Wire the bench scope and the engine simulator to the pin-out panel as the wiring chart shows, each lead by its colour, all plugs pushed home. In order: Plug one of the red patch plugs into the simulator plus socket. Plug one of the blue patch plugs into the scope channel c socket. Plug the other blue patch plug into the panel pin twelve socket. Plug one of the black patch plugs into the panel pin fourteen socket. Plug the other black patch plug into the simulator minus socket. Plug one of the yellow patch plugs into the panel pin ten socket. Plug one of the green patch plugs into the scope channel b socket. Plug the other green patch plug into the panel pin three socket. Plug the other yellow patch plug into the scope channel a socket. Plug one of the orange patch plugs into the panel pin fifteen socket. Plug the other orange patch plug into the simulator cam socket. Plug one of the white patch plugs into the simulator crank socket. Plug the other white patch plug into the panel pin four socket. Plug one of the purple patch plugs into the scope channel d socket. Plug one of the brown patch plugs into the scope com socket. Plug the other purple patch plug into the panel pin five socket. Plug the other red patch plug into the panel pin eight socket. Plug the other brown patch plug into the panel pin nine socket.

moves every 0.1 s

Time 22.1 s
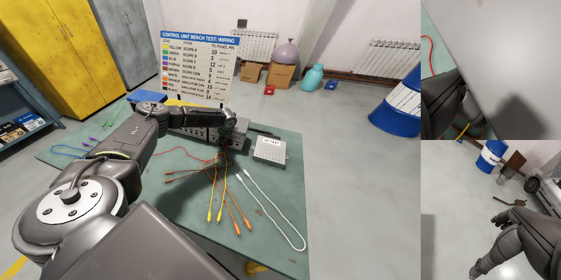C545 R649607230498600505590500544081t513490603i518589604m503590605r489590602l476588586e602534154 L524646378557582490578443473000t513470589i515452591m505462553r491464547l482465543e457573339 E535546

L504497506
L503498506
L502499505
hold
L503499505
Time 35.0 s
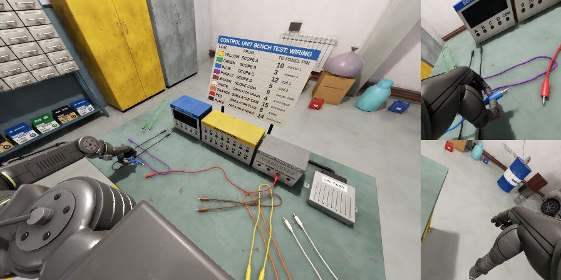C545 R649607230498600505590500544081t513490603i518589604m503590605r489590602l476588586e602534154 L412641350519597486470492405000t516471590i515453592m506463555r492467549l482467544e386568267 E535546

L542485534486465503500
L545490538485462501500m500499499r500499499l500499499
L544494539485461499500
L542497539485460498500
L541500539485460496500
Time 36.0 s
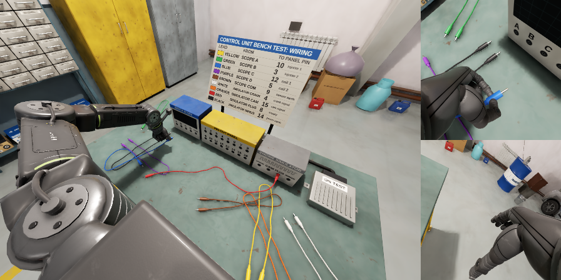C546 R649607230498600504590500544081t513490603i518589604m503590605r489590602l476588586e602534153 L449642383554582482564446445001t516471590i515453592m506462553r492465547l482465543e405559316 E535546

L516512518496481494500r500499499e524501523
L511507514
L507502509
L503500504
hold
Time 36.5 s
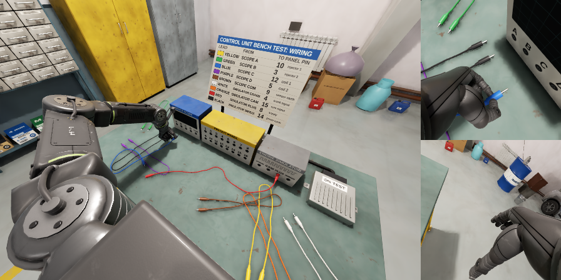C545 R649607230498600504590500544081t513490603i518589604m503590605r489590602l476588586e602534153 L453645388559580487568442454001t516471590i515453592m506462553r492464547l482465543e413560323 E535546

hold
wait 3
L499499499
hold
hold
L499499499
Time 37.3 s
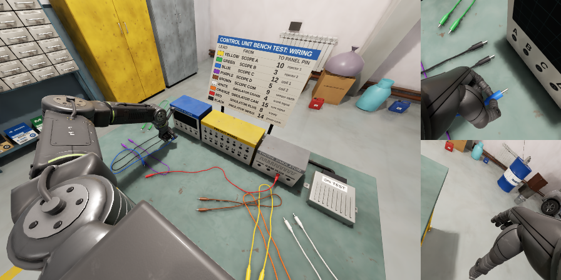C545 R649607230498600504590500544081t513490603i518589604m503590605r489590602l476588586e602534153 L453645388559580487568443454001t516471590i515453592m506462553r492464547l482465543e413560323 E535546

hold
hold
hold
hold
hold
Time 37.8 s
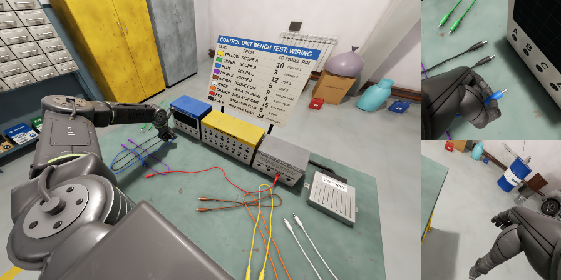C545 R649607230498600504590500544081t513490603i518589604m503590605r489590602l476588586e602534153 L453645388559580487568443454001t516471590i515453592m506462553r492464547l482465543e413560323 E535546

hold
L500499500
L504500506501500500500
L509501514502500499500
L514502520
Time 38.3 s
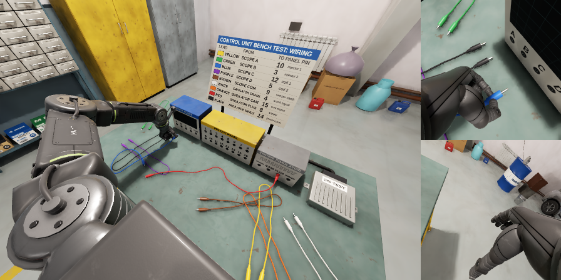C545 R649607230498600504590500544081t513490603i518589604m503590605r489590602l476588586e602534154 L454645391559580488568443453001t516471590i515453592m506462553r492464547l482465543e415560325 E535546

L516502523502500499500
L515501521
L512500518
L508499513
L506499509
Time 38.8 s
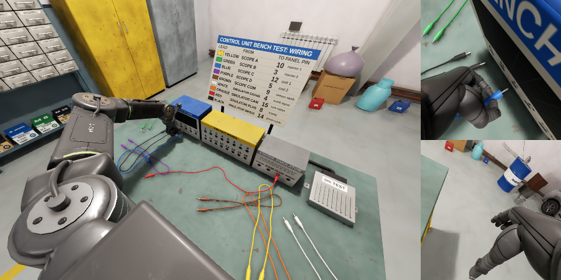C545 R649607230498600504590500544081t513490603i518589604m503590605r489590602l476588586e602534153 L460646400560579489567443452001t516471590i515453592m506462553r492464547l482465543e424562330 E535546

L505499506
L504499505
L504499505
L504499505
L504499505
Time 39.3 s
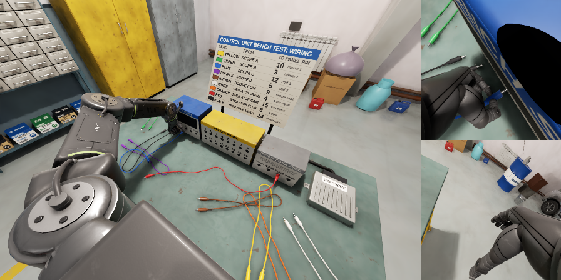C545 R649607230498600504590500544081t513490603i518589604m503590605r489590602l476588586e602534153 L462646402560579489567443453001t515471590i515453592m506462553r492464547l482465543e427563332 E535546

L505499504
hold
hold
L502499501
hold
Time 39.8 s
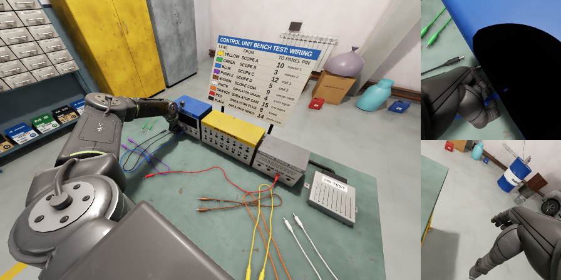C545 R649607230498600504590500544081t513490603i518589604m503590605r489590602l476588586e602534154 L463646404560579489567443453000t515471590i515453592m506462553r492464547l482465543e429564333 E535546

hold
hold
Li505521482
hold
L503499502
L504498503
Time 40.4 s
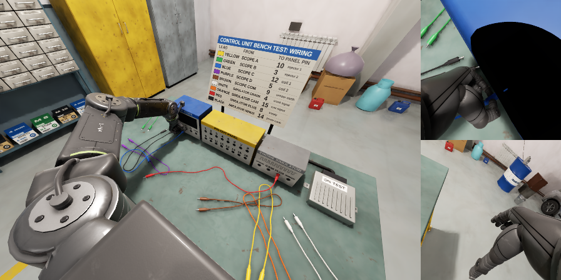C545 R649607230498600504590500544081t513490603i518589604m503590605r489590602l476588586e602534154 L463646404560579489567443453001t515471590i516453592m506462553r492464547l482465543e429564333 E535546

L505498504
L506498504
L507499503501500499500
L507499503
L507498504
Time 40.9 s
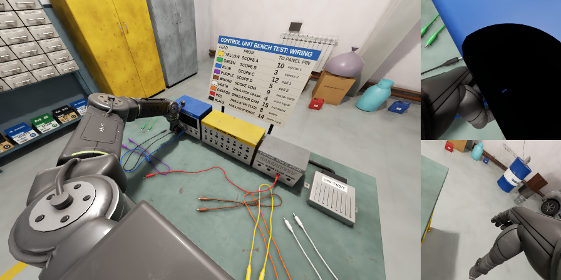C545 R649607230498600505590500544081t513490603i518589604m503590605r489590602l476588586e602534154 L464646405560579490567443453000t513470590i515453592m506462553r492464547l482465543e430564334 E535546

hold
L506498505
L505499504
hold
hold
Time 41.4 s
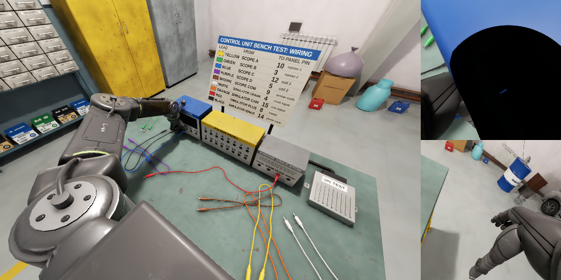C545 R649607230498600505590500544081t513490603i518589604m503590605r489590602l476588586e602534154 L464646406560579490567443453000t513470590i515453592m506462553r492464547l482465543e431565334 E535546

hold
L502499500t504483490i504518486
L499499498t502493497i502508496
Lt500501500i500500501
L499498498t499501500i499499500
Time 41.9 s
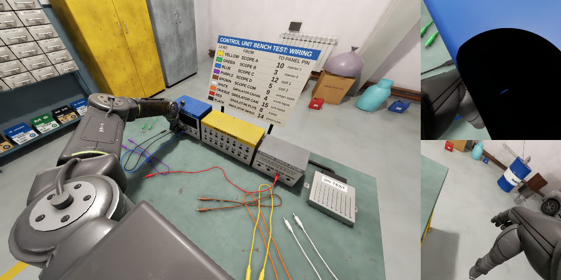C545 R649607230498600504590500544081t513490603i518589604m503590605r489590602l476588586e602534154 L463646405560579490567443453002t514471590i516452592m506462553r492464547l482465543e430564333 E535546

L496494498t499502500i499498500e498494501
L491489497500501501500t500502500i500498499e493492498
L483481492499506504500t500505500i500495499m500500501r500500501l500500501e485488493
L476474485498512507500t500507500i499491499m500501504r500500503l501502502e478485490
L469465474497518511500t501505500i499493499m500502506r500503504l500501502
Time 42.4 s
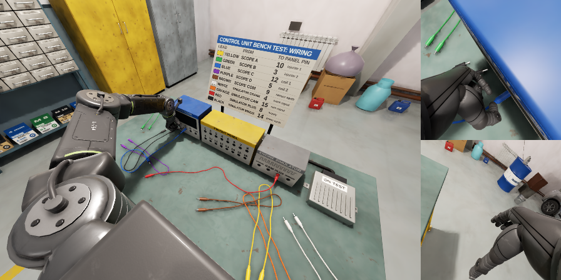C546 R649607230498600504590500544081t513490603i518589604m503590605r489590602l476588586e601534153 L458640402556581486566445449010t513477590i515446592m506463554r492464548l482465544e424560331 E535546

L465460465496521513500i499496500m500501506r500502505l500501504
L468462463496521513500m500500505r500501503
L475470468497518511500r500500502
L485482480r500500502l500500501
L493492491498505503500l500500501
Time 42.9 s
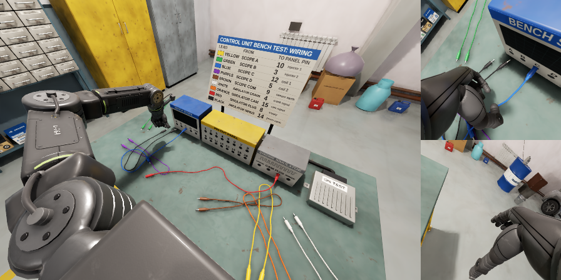C545 R649607230498600505590500544081t513490603i518589604m503590605r489590602l476588586e602534154 L446626389536588470559454434014t514479590i514442592m506463562r492466553l481466548e410555321 E535546

Lr500500503l501501502
L500499499m500500501
hold
L499499498501502500500i500501500
L495499496503510502500t500499501
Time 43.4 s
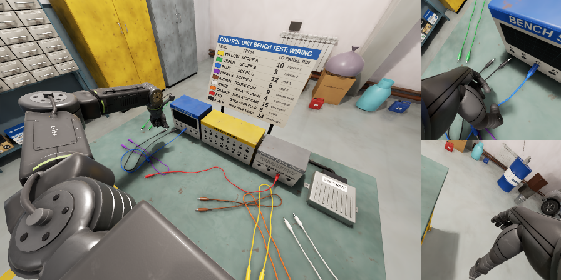C545 R649607230498600504590500544081t513490603i518589604m503590605r489590602l476588586e602534153 L445625388534588468558453433014t514479590i514442592m506463563r492466556l482467550e409555320 E535546

L491500494505520503500
L486503490508530504500
L482507487510537504500
L480511485512540504500
L480513484512541502500
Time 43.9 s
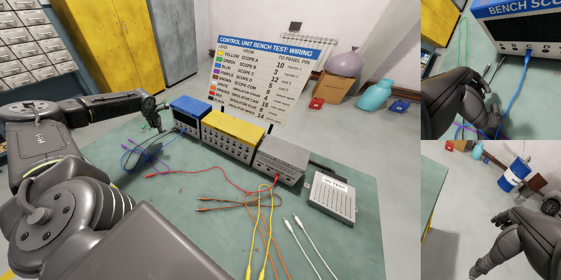C545 R649607230498600504590500544081t513490603i518589604m503590605r489590602l476588586e602534153 L438628384514594468524466409013t514478591i514443592m506463563r492466556l482467550e402558312 E535546

L480515484513541500500
L481516485513541499500
L482518484512541497500e485509475
L484519484512542496500
L486522485511542494500
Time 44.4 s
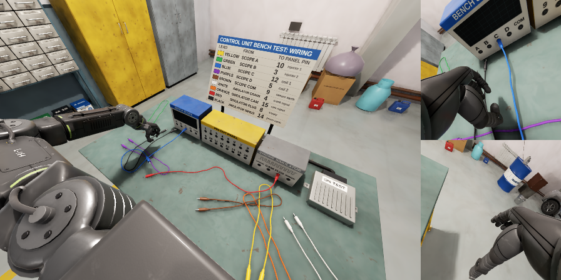C545 R649607230498600504590500544081t513490603i518589604m503590605r489590602l476588586e602534154 L430636378500598483463484409013t514478591i514443592m506463563r492466556l482467550e394561301 E535546

L489523486510540493500e498502496
L492521490508535492500e504499507
L496517493507528493500e506498511
L499510497505518495500
hold
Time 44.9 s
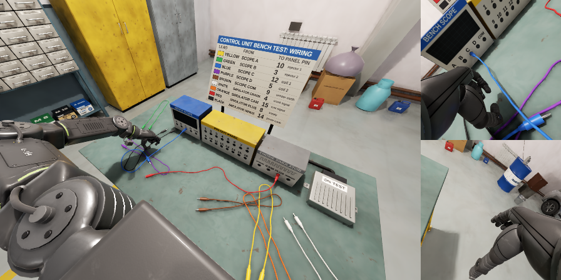C545 R649607230498600504590500544081t513490603i518589604m503590605r489590602l476588586e602534154 L427645374504600494423499436013t514478591i514443592m506463563r492466556l482467550e395562302 E535546

hold
hold
hold
L495501487500501500500
L490503475500503500500
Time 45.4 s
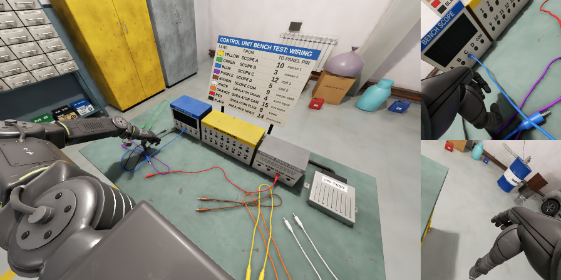C545 R649607230498600504590500544081t513490603i518589604m503590605r489590602l476588586e602534153 L427645373505600495421500439013t514478591i514443592m506463563r492466556l482467550e395562301 E535546

L488506470
L489508473500503500500
L491510477
L493512480500502500500
L495514487
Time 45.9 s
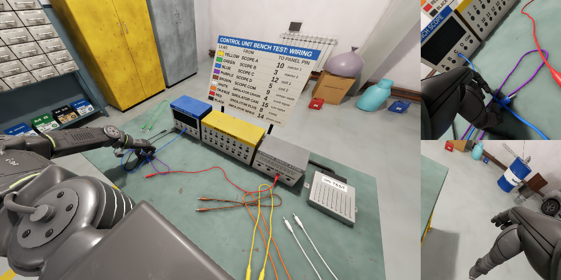C545 R649607230498600504590500544081t513490603i518589604m503590605r489590602l476588586e602534154 L423649362504600495419500441013t514478591i514443592m506463563r492466556l482467550e391563293 E535546

L498514493
L499513498
L500511500
L499507500
hold
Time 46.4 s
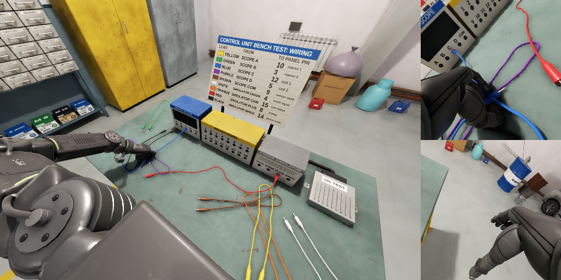C545 R649607230498600504590500544081t513490603i518589604m503590605r489590602l476588586e602534154 L422654360504600495418500442013t514478591i514443592m506463563r492466556l482467550e391565294 E535546

hold
L500500499
hold
hold
L499498500t500498500i500503500
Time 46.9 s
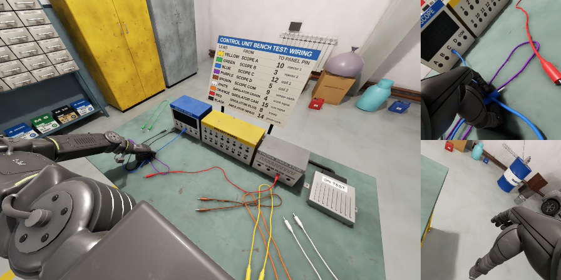C545 R649607230498600504590500544081t513490603i518589604m503590605r489590602l476588586e602534154 L422655360504600495418500442013t514478591i514443592m506463563r492466556l482467550e391565294 E535546

L499497501t501496500i501505500
Lt500496500
Li501505500
Lt500498500i500505500
Lt500498499i500505500
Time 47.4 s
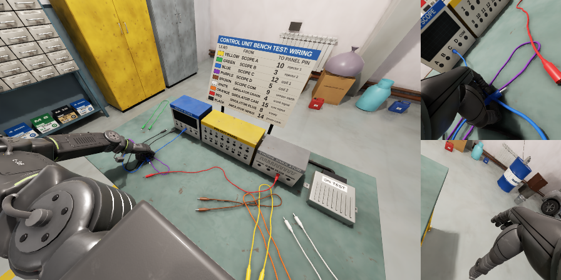C545 R649607230498600504590500544081t513490603i518589604m503590605r489590602l476588586e602534154 L422654360504600495419500442004t514474591i515450592m506463563r492466556l482467550e391565294 E535546

Lt500498500i500505500
Lt500502499i500501499
L500498499t501492496i502510495m500500498r500500499l500500499
L500497499t502482490i504517488m500500497r500500497l500500498
L500493499t503476486i505521484
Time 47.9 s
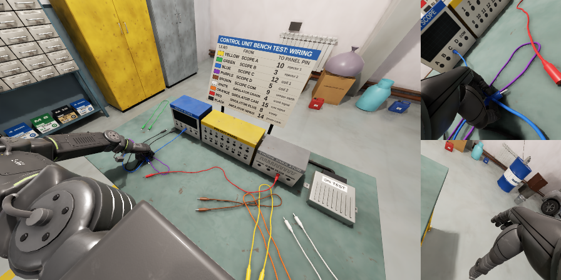C545 R649607230498600504590500544081t513490603i518589604m503590605r489590602l476588586e602534154 L422653360504600495418500442001t515472590i516454591m506463560r492466554l482467548e391565294 E535546

L500490499m500500497l501500498
L500483500t503478486m500500497r500500498l501499498
L502478500500499501500r500500498
L510475499498493502500t503478485i505522483m500500497r500500498l500500498
L520475496496486504500r500500498l500500498
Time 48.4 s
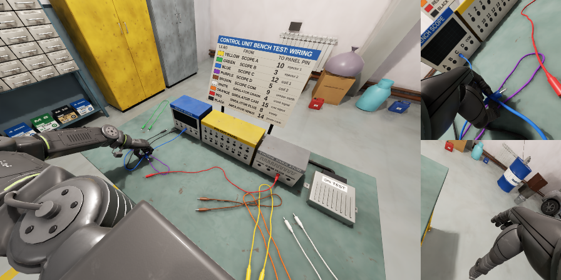C545 R649607230498600504590500544081t513490603i518589604m503590605r489590602l476588586e602534154 L424645360503600494421498438000t514471590i516453592m506463556r492467551l483467546e390562291 E535546

L530479494495478505500
L536484493494474505500t504477485m500500498r500500498l500500498
L542488492494472505500
L547491491492470504500t504477484i506523481m500499498r499499498l500499499
L550492491491467504500
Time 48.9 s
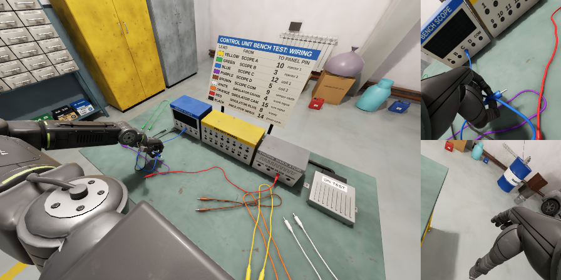C545 R649607230498600504590500544081t513490603i518589604m503590605r489590602l476588586e602534154 L441639356499598483453484413000t514470590i515453592m506463553r492466548l482466543e391551294 E535546

L553493492490462504500
L556495493489458504500
L560497493488456502500
L562499492487456500500
L562501491487456499500
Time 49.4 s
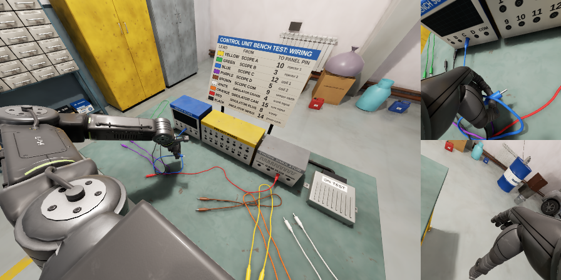C545 R649607230498600504590500544081t513490603i518589604m503590605r489590602l476588586e602534154 L468638353512594467513466407000t514470590i515453592m506462553r491466548l482466543e401558311 E535546

L562503491486456497500
L561506492487456495500e549516541
L560509494488456493500
L554513498490459492500
L542516502492464492500
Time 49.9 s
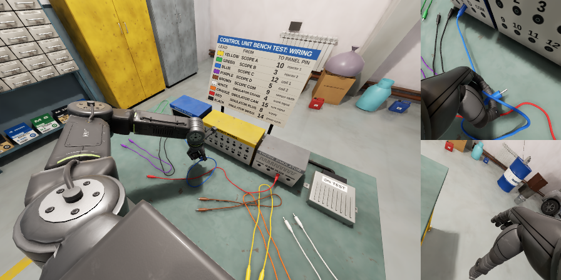C545 R649607230498600504590500544081t513490603i518589604m503590605r489590602l476588586e602534153 L495641351543585469561447441000t514470590i515453592m506462553r491466548l482466543e421566328 E535546

L529514506495475494500
L518509508497486496500
L510504507
L505501504
hold
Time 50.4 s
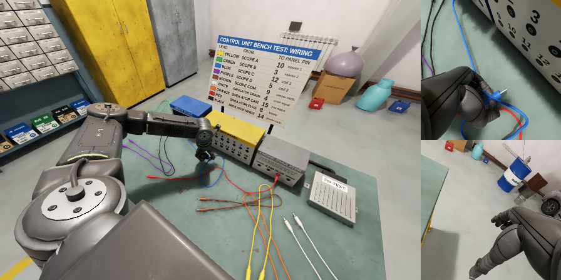C546 R649607230498600504590500544081t513490603i518589604m503590605r489590602l476588586e602534153 L502645355551582473568443455000t514470590i515453592m506462553r491466548l482466543e428570331 E535546

hold
hold
L504501505503498498500
L509502513504496497500
L514502520505495497500
L515501523504496497500
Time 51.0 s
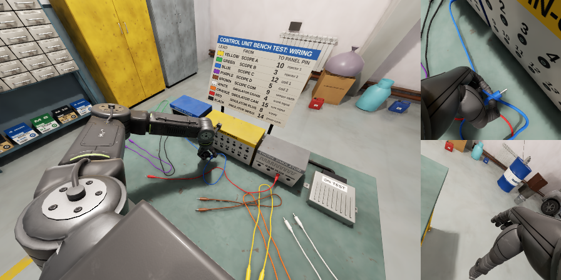C545 R649607230498600504590500544081t513490603i518589604m503590605r489590602l476588586e602534153 L505645359554581478568442455000t514470590i515453592m506462553r491466548l482466543e431571333 E535546

L514501522504497498500
L511500519
L508500514502499499500e513499505
L506499511
L504499507
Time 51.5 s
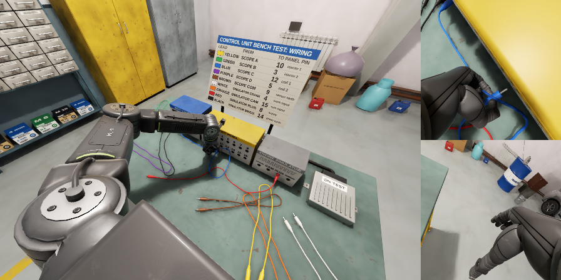C545 R649607230498600504590500544081t513490603i518589604m503590605r489590602l476588586e601534153 L510646367556581482569443456000t514470590i515453592m506462553r491466548l482466543e436572335 E535546

L503499505
L503499505
L503499505
L504499505
L505499505
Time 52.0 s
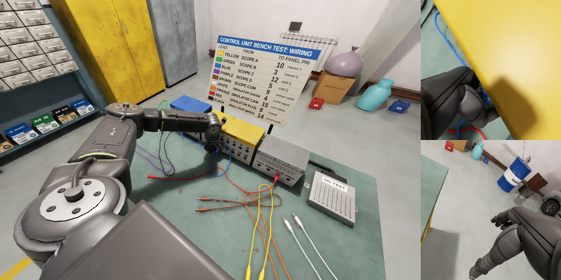C545 R649607230498600504590500544081t513490603i518589604m503590605r489590602l476588586e602534153 L511646369556581483569443456000t514470590i515453592m506462553r491466548l482466543e439572336 E535546

hold
hold
hold
L502499501
L503498503
L504498503
